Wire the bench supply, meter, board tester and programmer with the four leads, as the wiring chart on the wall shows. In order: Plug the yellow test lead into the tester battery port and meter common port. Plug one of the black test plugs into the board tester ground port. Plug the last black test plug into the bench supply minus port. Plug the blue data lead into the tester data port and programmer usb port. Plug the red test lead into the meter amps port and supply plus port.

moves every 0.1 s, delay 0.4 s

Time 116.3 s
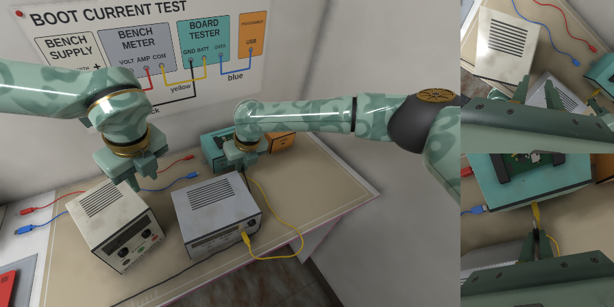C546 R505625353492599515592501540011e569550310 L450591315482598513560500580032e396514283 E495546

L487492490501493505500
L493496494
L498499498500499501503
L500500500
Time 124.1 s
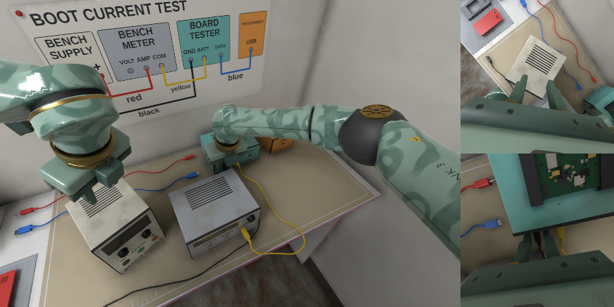C546 R494631358492598516591501541025e555555310 L439584306469594514543501590039e392508276 E495546

R500456500 L519508489501493501500
R500451500 L521509488500493501500
R500450500 L520508488500493501500
R500453500 L518508489500493501500
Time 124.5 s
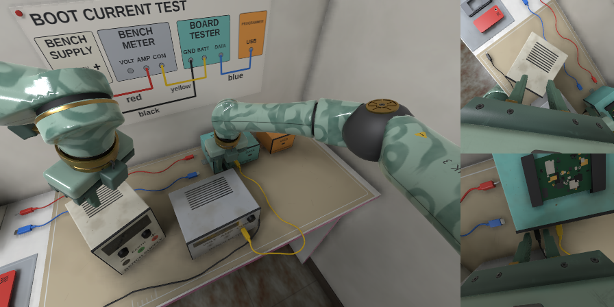C546 R494624358492598516591501541025e557551311 L442585304468594513539500592039e395509279 E495546

R500459500 L516507491501494501500
R500467500 L513506492501495501500
R500475500 L510504494500496500500
R500484500 L507502496500497500500
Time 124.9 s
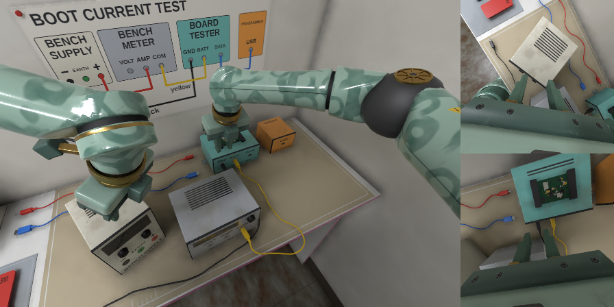C546 R494606358491598516591501541025e559542311 L450589300465593511530500595039e402510284 E495546

R500492500 L503501498
R500498499
L500500499
hold
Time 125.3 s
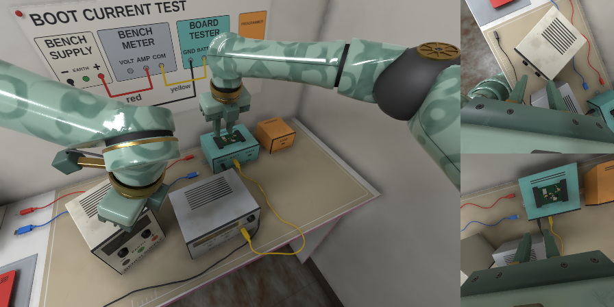C546 R494593358492598516591501541025e560534311 L455591297463593509523500597039e408512289 E495546

B499503502
B498509509
B495519519
B492529529
B489537537
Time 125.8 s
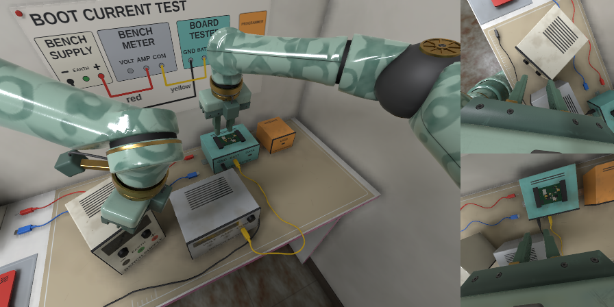C546 R494592358492598516591501541025e560533311 L455591296463593508522500597039e409513290 E495546

B488542543
B487545546
B487546546
B487544544
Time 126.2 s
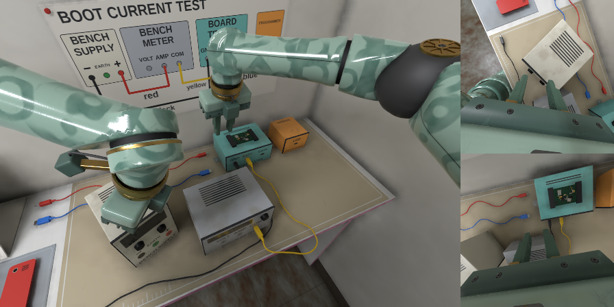C546 R494592358491598516591502541025e559533310 L455591296463592508522500597039e409513289 E495546

B488540540
B490534534
B493525525
B496515515
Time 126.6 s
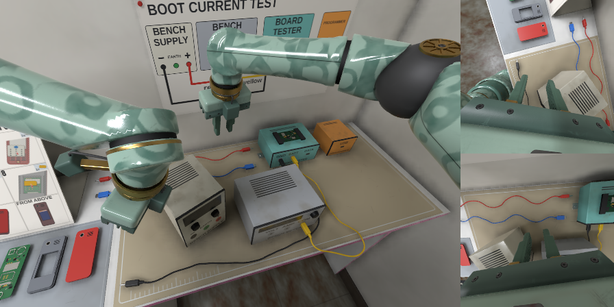C546 R494592358492598516591501541025e560533311 L455591296463593508522500597039e409513289 E495546

hold
hold
hold
hold
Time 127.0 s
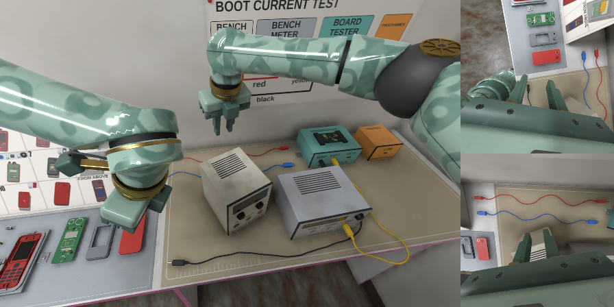C546 R494592358492598516591501541025e561533311 L455591297464593509522500597039e410513290 E495546

hold
L505509496500498500500
L512519493500496501500
L517528490500494501500
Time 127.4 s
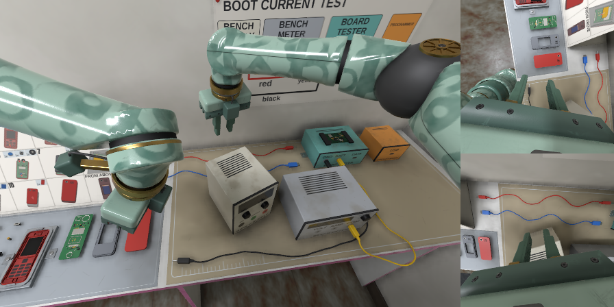C546 R494592358492598516591501541025e559533311 L455591296463593508522500597039e409513289 E495546

L519533488501493501500
L520535487501492501500
L520534487501492501500
L518529488500493500500
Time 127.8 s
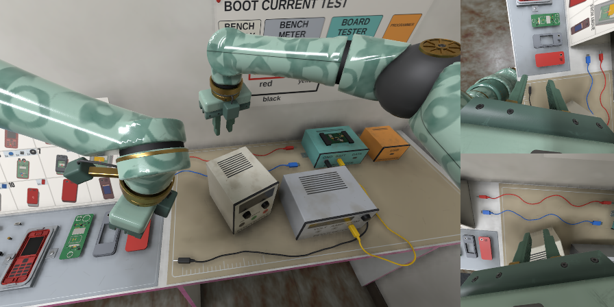C546 R494592358492598516591501541025e560533311 L457595295462592507519500598039e413516292 E495546

L515524490500495500500
L512519493500496500500
L509515495500497500500
L505508497
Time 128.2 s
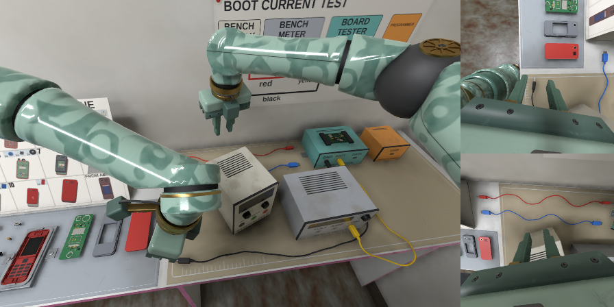C546 R494592358492598516591501541025e560533311 L466610290460592504508500600039e424528299 E495546

hold
hold
hold
hold
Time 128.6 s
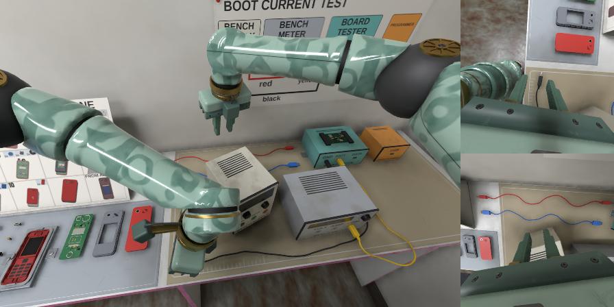C546 R494592358492598516591501541025e560533311 L471619287459591500501500600039e431537301 E495546

L500499499
hold
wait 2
L500509503500500500494
L499520507500500500487
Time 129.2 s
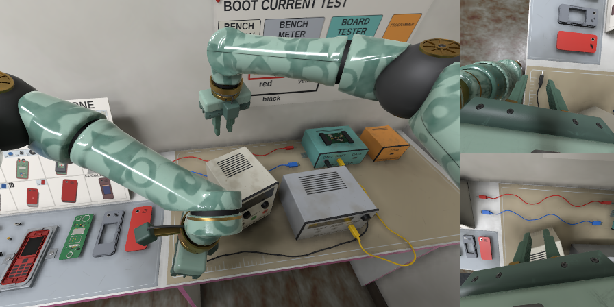C546 R494592358492598516591501541025e560533311 L471619287459591500501500600039e431537301 E495546

L499528510
L499532510
L499530506
L500526503501500500500
L500519501
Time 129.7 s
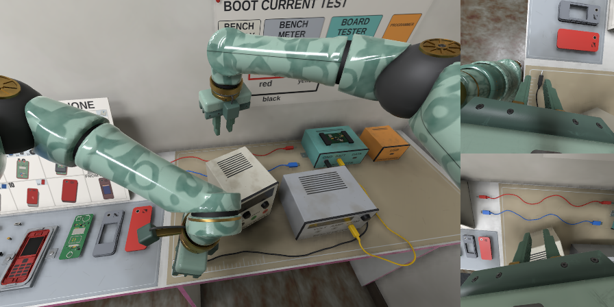C546 R494592358492598516591501541025e560533311 L471623288459591500501500600026e432540301 E495546

L500513500
L500507499
hold
hold
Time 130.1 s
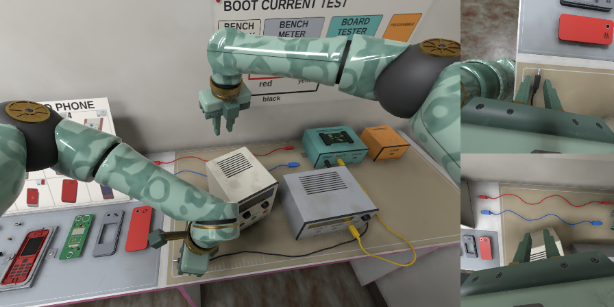C546 R494592358492598516591501541025e560533311 L471636292459591500501500600026e433548301 E495546

hold
L502502499
L503501499
L503500499
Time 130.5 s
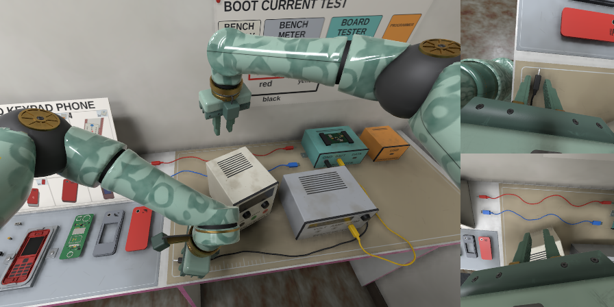C546 R494592358492598516591501541025e560533311 L471639292459591501501499600026e434550301 E495546

L503500499500500499474
hold
hold
hold
hold
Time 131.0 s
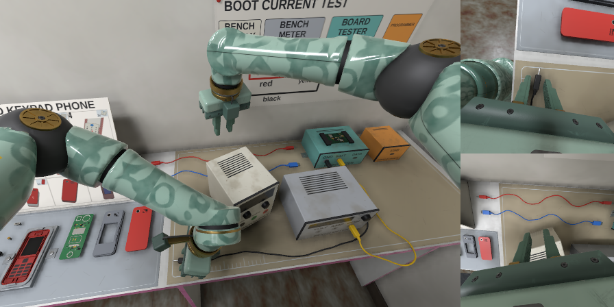C546 R494592358492598516591501541025e560533311 L471639292458591501501499600026e435550301 E495546

hold
L501487500
L503473500500501499500e495484501
L510464501499507500500e504478501
L518462502499513501500
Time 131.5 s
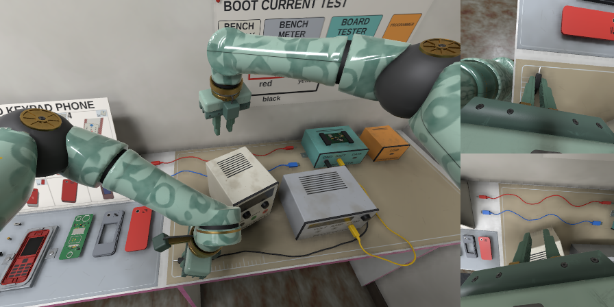C546 R494592358492598516591501541025e560533311 L472639292459591501501499600011e435550301 E495546

L525466503500516501500
L527472502500518500500
L527479502500518500500
L527484503500518500500
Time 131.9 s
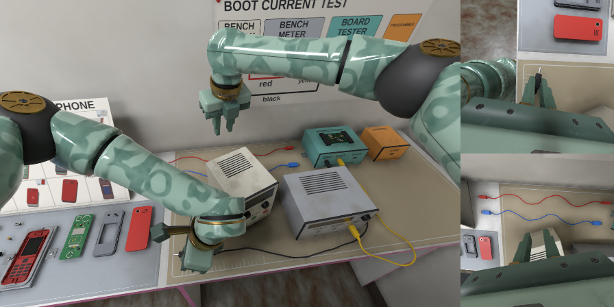C546 R494592358492598516591501541025e560533311 L476626292459591504511500599011e437541301 E495546

L527490503500518500500
L528493503500519499500
L528494502500519499500
L528494502501518500500
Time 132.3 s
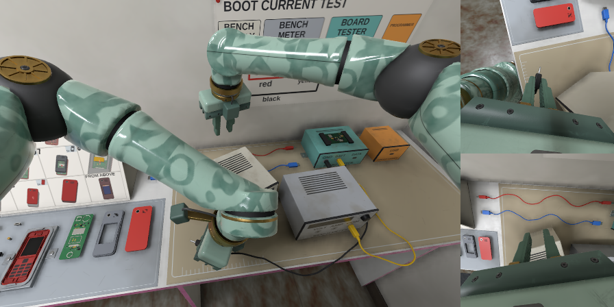C546 R494592358492598516591501541025e560533311 L487616293461591515536500593011e447532300 E495546

L528494503501518500500
L528495502500518499500
L527496502500518499500
L526500502500517500500
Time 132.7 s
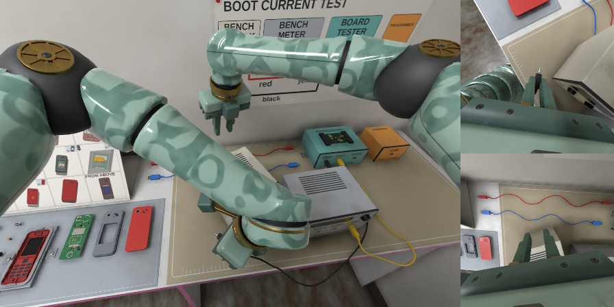C546 R494592358492598516591501541025e560533311 L498614294466591524558500582011e454529299 E495546

L522509502500514500500
L518518501500511499500e510515499
L511521500500508499500e504523502
L505519500e502523502
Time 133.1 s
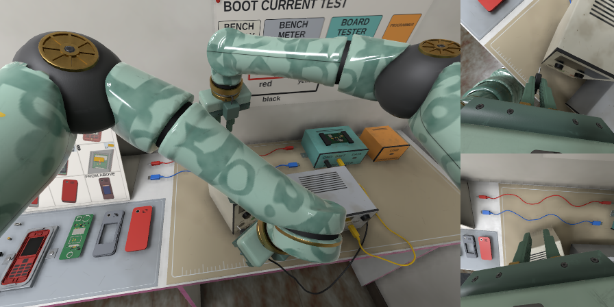C546 R494592358492598516591501541025e560533311 L509612296474591532577500564011e463527296 E495546

L502511499500502500500e501514501
Le499507501
hold
L500500500
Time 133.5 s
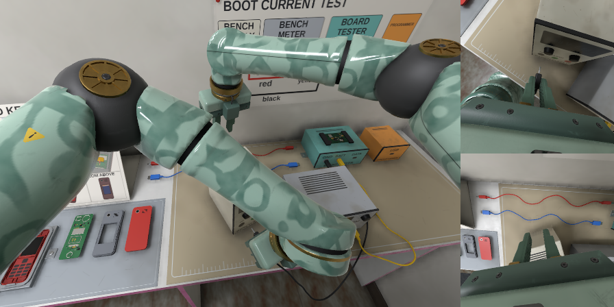C546 R494592358492598516591501541025e560533311 L516619296479591535586500552011e468532295 E495546

hold
L500501500
L497507503
L493515507
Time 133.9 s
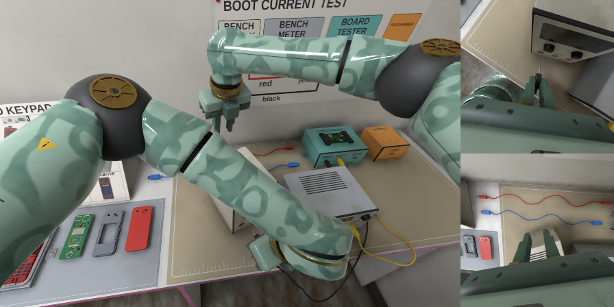C546 R494592358492598516591501541025e560533311 L516621296479591536586500551011e468536296 E495546

L492518509
L492516510501501501500
L493512510
L495507508500500500500
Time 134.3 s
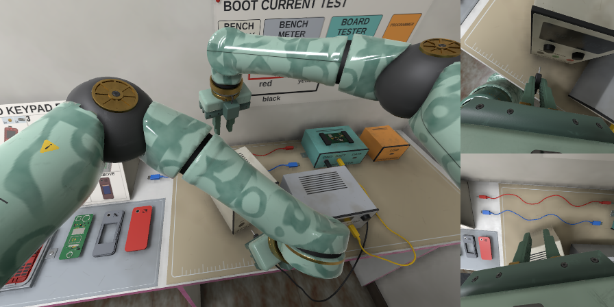C546 R494592358492598516591501541025e560533311 L515623297479591536586500551011e468537296 E495546

L497503505
hold
L500499499
hold
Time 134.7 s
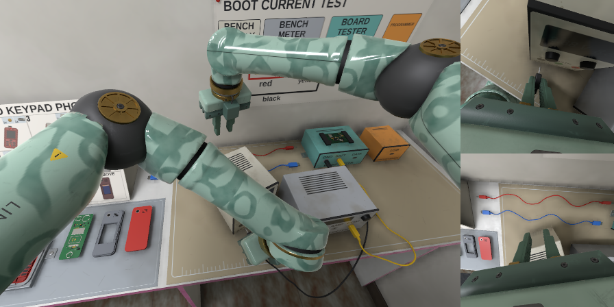C546 R494592358492598516591501541025e560533311 L512629302478591536587500550011e466541296 E495546

hold
L499502501
L498504502
L498503503
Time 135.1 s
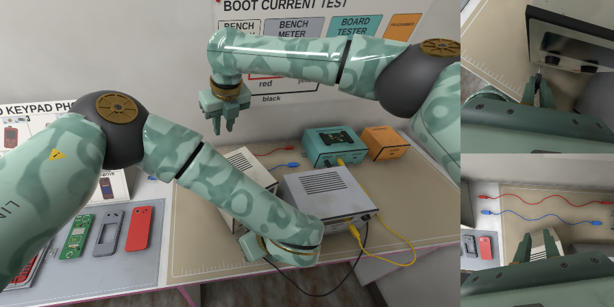C546 R494592358492598516591501541025e560533311 L512630302479591536586500550011e465541297 E495546

L497500504
L497499505
L496500505
L496500506
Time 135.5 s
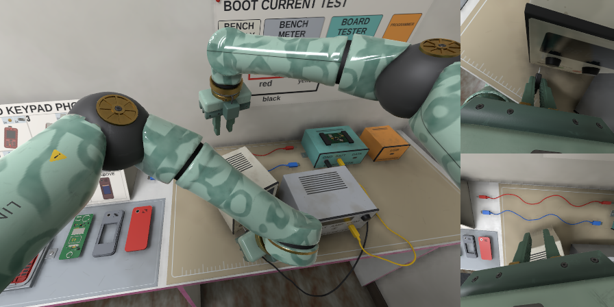C546 R494592358492598516591501541025e560533311 L511631303479591536586500550011e465542297 E495546

L496499506500500501500
hold
hold
hold
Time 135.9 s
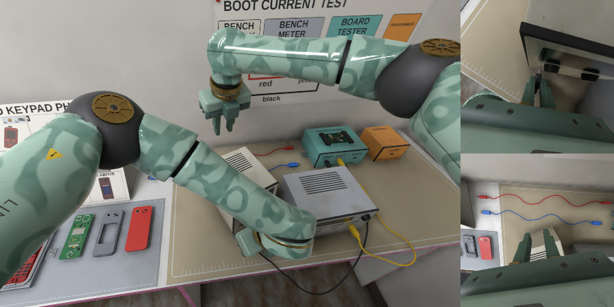C546 R494592358492598516591501541025e560533311 L510631305479591536587500550011e463542297 E495546

R499501487498496499500
R499502473495492497500
R498503460493489495500
R497505455492488494500
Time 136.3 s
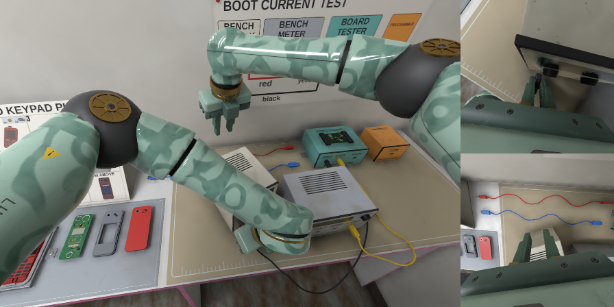C546 R494592358492598516591501541025e560533311 L510631306479591535587501550011e462542298 E495546

R498508457492488495500
R499512466493490496500
R499516479496494497500
R499518492
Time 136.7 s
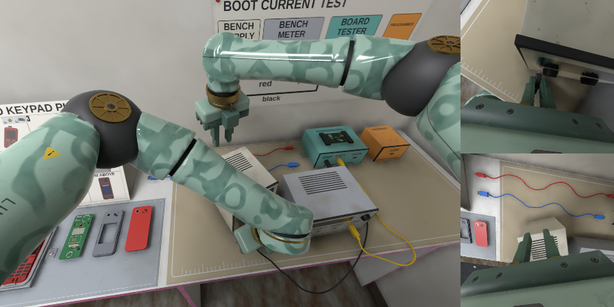C546 R493593346495600508586500552025e561532311 L510631306479591535587501550011e462542298 E495546

R499514498
R500510499
R500506500
R500506500
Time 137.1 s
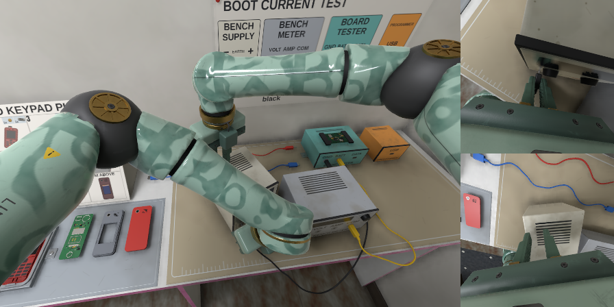C546 R493599334500600501579500561025e561534311 L510631306479591535587501550011e462542298 E495546

R500507500
hold
hold
R501509499 L496499506
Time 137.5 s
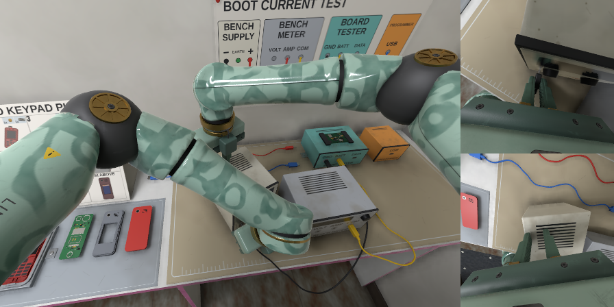C546 R493602334499600501579500561025e561536311 L509631306479591535587501550011e462542298 E495546

R502512497 L494499510
R503512495 L493499512
R504512494 L492500514
L493500511
hold
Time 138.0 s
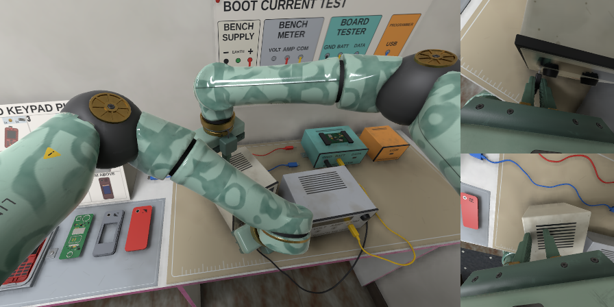C546 R493602335499600501579501561025e561537312 L509631307479591535587501550011e461542299 E495546

hold
L494500510
R501512500 L496500507
R500512502 L498500503
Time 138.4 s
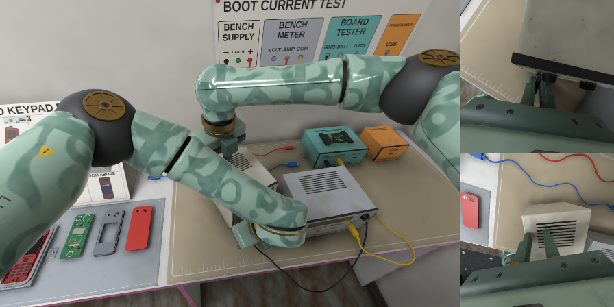C546 R493602334498600501579501561025e562536312 L508631308479592534587501549011e460542299 E495546

R499512503 L499500501
R498512504 L500499500
hold
hold
L500499500
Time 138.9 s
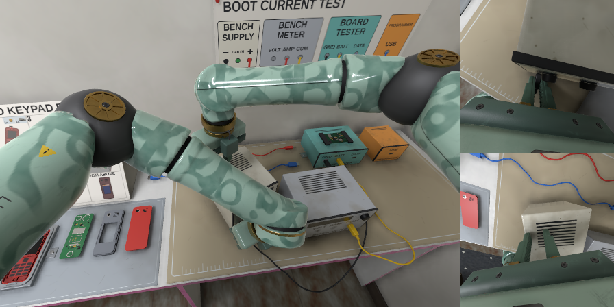C546 R493602334499600500579501561025e561536312 L508631308479591535587501550011e461542299 E495546

hold
L500499500500500500514
hold
hold
hold
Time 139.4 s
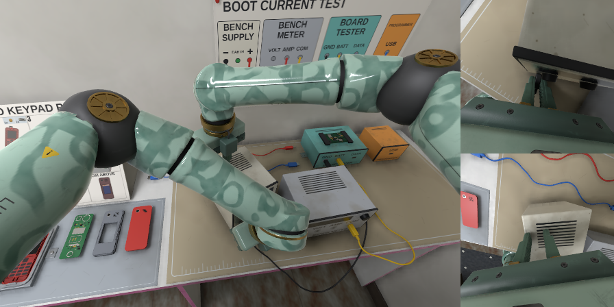C546 R493602334499600500579501561025e561536312 L508631308478591536587501550011e461542299 E495546

R499510504
R499498504
R500484505501501499500
R509475508503506501500
R521474510505511504504 L501497497
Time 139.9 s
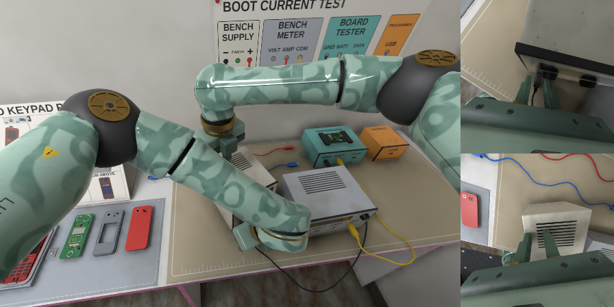C546 R493602334499600500579501561025e561536312 L509631308478591536587501550025e462541299 E495546

R529485514507515505500 L505487492
R531496517507517504500 L507476488
R531501518508517503500 L505462489500499500500
R531501518508517503504 L501451492500498500500
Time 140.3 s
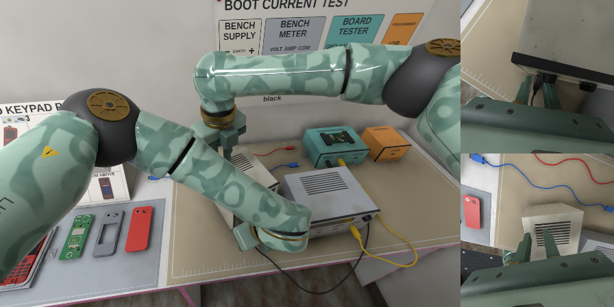C546 R496595336499600503582500557026e567531310 L509631308478591536587501550025e462541298 E495546

R530502516508518503500 L496446498499497500500
R529503515508518502500 L490447504498496499503e479466499
R526505514507518501500 L480455512498493499500e471473500
R523505513506518500503 L469465519498489499500e464480501
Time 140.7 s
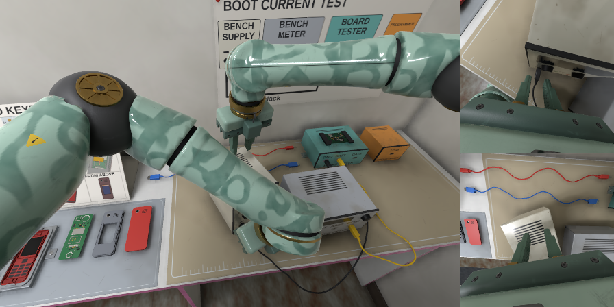C546 R507593342495599513592500538029e577530308 L511621304478591536586501550025e463534297 E495546

R522507512506519499500 L460479525497486498500e458489502
R520508510506519499500 L455492528497484497504e454500503
R518509509505519499500 L453500530497483497500
R517509508504519499500 L453505529497483497500
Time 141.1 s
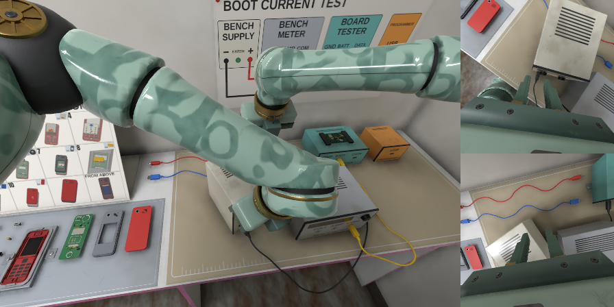C546 R519594349496597525599501512033e586530306 L507600305477592533583500556028e454520297 E495546

R516510507504519499500 L454511528497484497500
R516510507504519499503 L456517528498484497505
R516510507504519498500 L457521527498484497500
R516510506504519498500 L458523527498485497500
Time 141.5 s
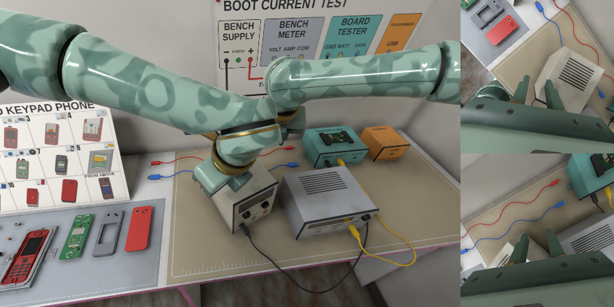C546 R529598354507594533598500481036e589529305 L486594318475594522566500575032e431519298 E495546

R516509505504519498500 L458523526499485497500
R516509505503519498500 L458523526499485497504
R516510506503519497500 L459523526500485497500
R516510506503518497503 L460523526500486496500
